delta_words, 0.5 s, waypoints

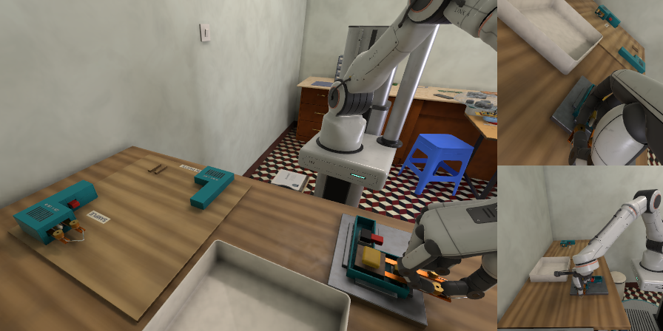R 320 391 237, 0 100 0, -95 0 32, 1, tips 21 50 155, 28 81 157, 9 63 99, -14 58 89, -30 58 80. Base. Camera 433, 0 51 86, 100 0 0

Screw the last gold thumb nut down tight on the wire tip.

R right 0 tipaway 0 open 8t502495500i498506500m500500500r500500500l500500500 B500500500
